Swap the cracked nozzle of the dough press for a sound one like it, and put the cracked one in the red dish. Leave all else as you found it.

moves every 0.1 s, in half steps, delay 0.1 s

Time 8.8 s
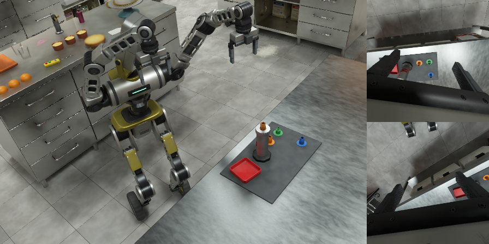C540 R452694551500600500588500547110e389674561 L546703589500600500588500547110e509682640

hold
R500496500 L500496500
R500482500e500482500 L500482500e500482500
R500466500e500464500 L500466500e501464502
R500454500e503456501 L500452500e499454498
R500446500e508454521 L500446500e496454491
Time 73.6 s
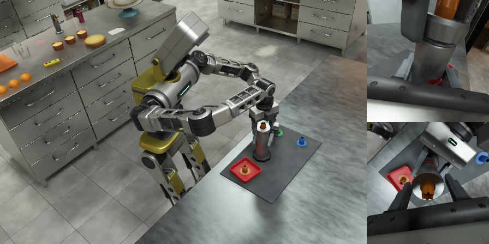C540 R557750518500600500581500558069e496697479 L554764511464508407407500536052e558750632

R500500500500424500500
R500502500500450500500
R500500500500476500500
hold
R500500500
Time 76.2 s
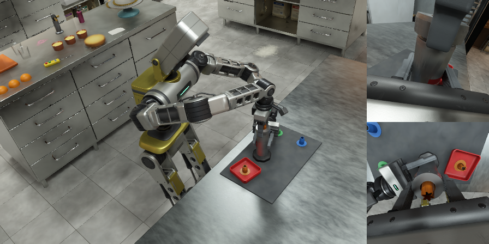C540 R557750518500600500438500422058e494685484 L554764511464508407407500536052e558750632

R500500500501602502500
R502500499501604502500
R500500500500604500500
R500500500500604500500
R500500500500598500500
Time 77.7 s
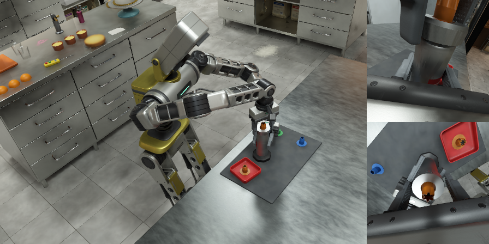C540 R557750518500600500418500443069e494684485 L554764511464508407407500536052e558750632

R500500500500398500500
R500500500502398499500
R500500500500396500500
R500502500500396500500
R500500500500398500500e503510496
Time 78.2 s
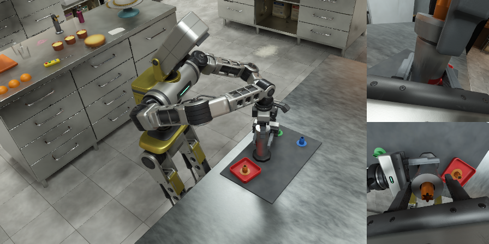C540 R557751518500600500499500400069e495690481 L554764511464508407407500536052e558750632

R500500500500398500500
R500500500500396500500
R500500500500396500500
R500500500500398500500
R500500500500398500500
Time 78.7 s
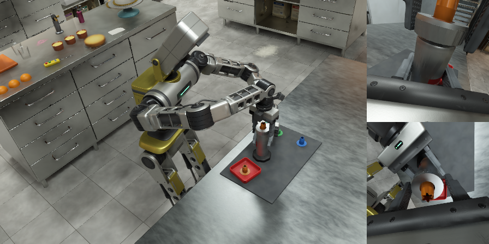C540 R557751518500600500581500442069e495693480 L554764511464508407407500536052e558751632

R500500500502398499500
R500500500500396500500
R498500501500396500500
R501500502500398500500e502506499
R500500500500398500500
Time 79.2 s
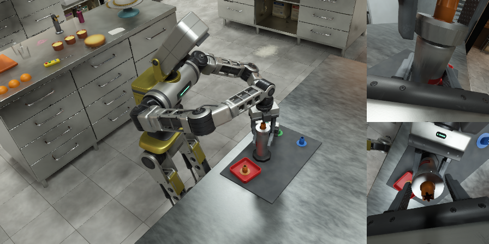C540 R557750518500600500594500533069e496697479 L554764511464508407407500536052e558750632

R500500500500400500500
R500502500500424500500
R500500500500452500500
R500500500500476500500
hold
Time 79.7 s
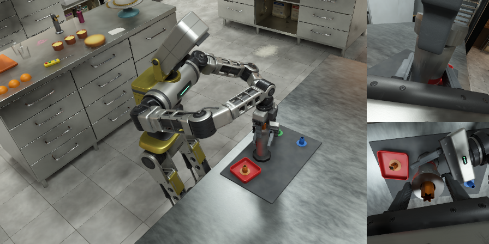C540 R557750518500600500552500585069e496699478 L554764511464508407407500536052e558750632

hold
hold
R500500500500542500460
R500500500500584500460
R500500500500602500460
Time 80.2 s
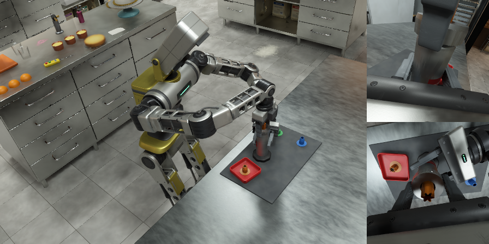C540 R557751518500600500574500567059e496698478 L554764511464508407407500536052e558750632

R500500500500604500490e497484504
R500500500500604500490
R500500500500604500490
R500500500500604500500
R500500500501602502500
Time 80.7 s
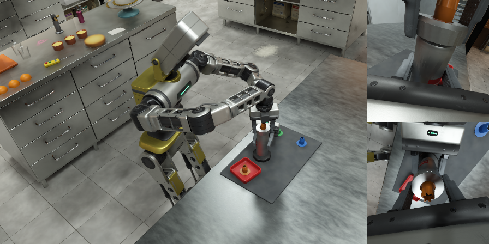C540 R557751518500600500597500477059e495695479 L554764511464508407407500536052e558750632

R500500500501602502500e498482508
R500500500500604500500
R500500500500604500500
R500500500501604502500
R502500499501604502500
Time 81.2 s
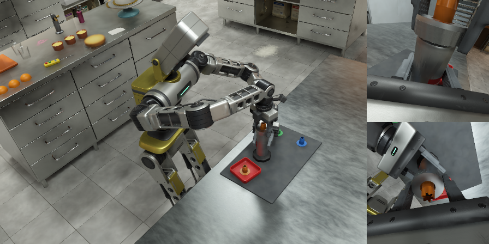C540 R557751518500600500537500407059e495691481 L554764511464508407407500536052e558750632

R500500500500602500500
R500500500500602500500
R502500499500604500500e498480513
R502500499500604500500
R502500499500604500500
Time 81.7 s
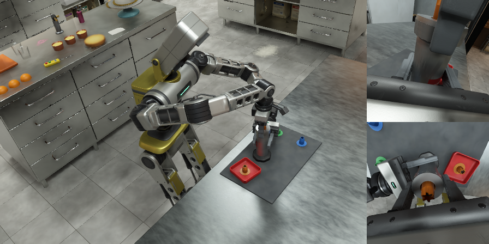C540 R556751518500600500446500416059e494686483 L554764511464509407407500536052e558750632

R502500499500604500500
R502500499500602500500
R502500499500602500500
R502500499500604500500e496476518
R501500497500604500500
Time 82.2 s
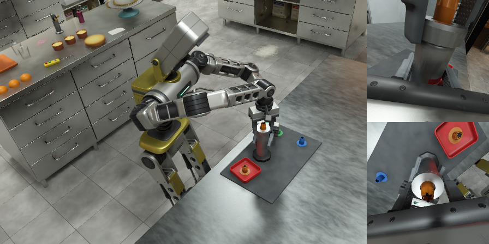C540 R557751518500600500400500496059e493681487 L554764511464509407407500536052e558750632

R499500498500598500500
R500500500500576500500
R500500500500542500510
R502500499500482500500
R499500498500428500500
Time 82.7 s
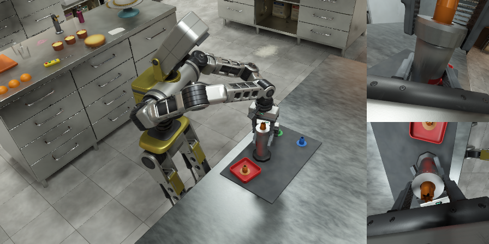C540 R557751518500600500409500542069e493678489 L554764511464508407407500536052e558750632

R500500500500402500500
R500500500500396500500
R500500500500396500500
R500500500500398500500
R500500500500398500500
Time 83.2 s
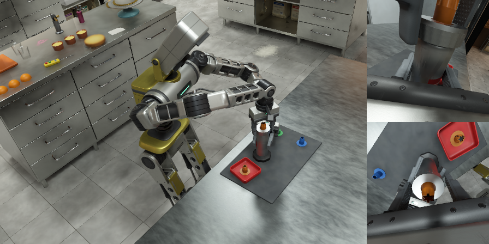C540 R557751518500600500412500452069e494684485 L554764511464508407407500536052e558750632

R500502500500396500500
R500500500500396500500e501516490
R500500500502398499500
R500500500502398499500
R500500500500396500500
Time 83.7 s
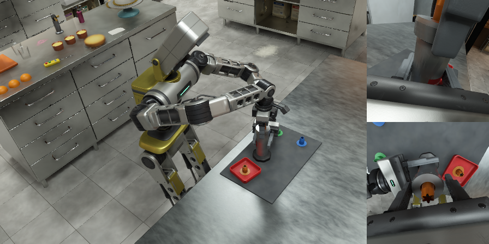C540 R557751518500600501489501401069e495689482 L554764511464508407407500536052e558750632

R500500500500396500500
R500500500500398500500e502512495
R499500498500398500500
R500500500500396500500
R500500500502396499500
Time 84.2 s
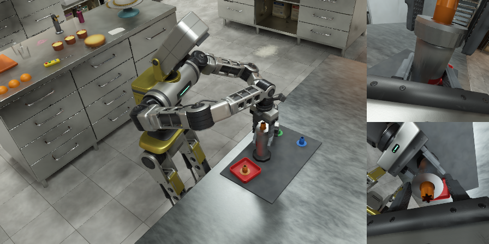C540 R557751518500600500576500434069e495693480 L554764511464508407407500536052e558750632

R500500500500398500500
R500500500500398500500
R500502500500398500500e501508497
R500502500502398499500
R500500500500396500500
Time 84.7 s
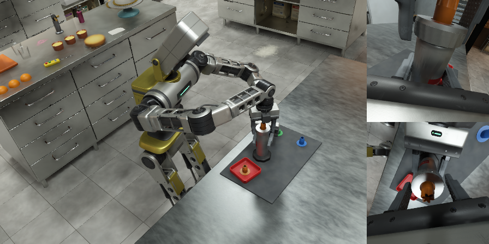C540 R557751518500600500597500523069e496697479 L554764511464508407407500536052e558750632

R500500500500396500500
R500500500500402500500
R500500500500424500500
R500500500500450500500
R500500500500476500500
